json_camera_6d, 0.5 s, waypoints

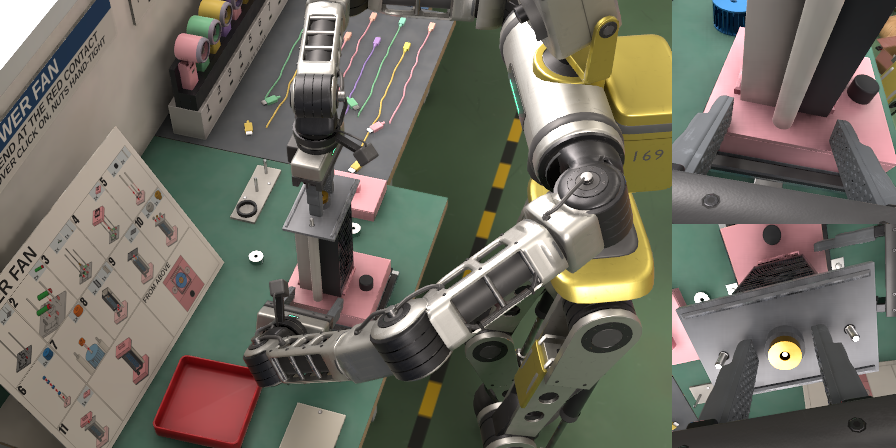R -22 -42 1679, 4 67 74, -32 71 -63, 42. L -36 126 1773, 30 -37 88, 95 21 -24, 73. Base. Camera 1459, -4 -67 -74
{"right": {"position": [-0.022, -0.042, 1.679], "rotation": [0.948, 0.210, -0.239, -0.315, 0.712, -0.627], "gripper": 0.042}, "left": {"position": [-0.036, 0.126, 1.773], "rotation": [0.097, -0.904, -0.416, 0.948, 0.211, -0.237], "gripper": 0.073}, "base": [0.000, 0.000, 0.000]}

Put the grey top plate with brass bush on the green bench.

{"right": {"position": [-0.023, -0.042, 1.677], "rotation": [0.951, 0.204, -0.233, -0.308, 0.714, -0.629], "gripper": 0.023}, "left": {"position": [-0.036, 0.129, 1.776], "rotation": [0.100, -0.908, -0.407, 0.948, 0.211, -0.238], "gripper": 0.073}, "base": [0.000, 0.000, 0.000]}
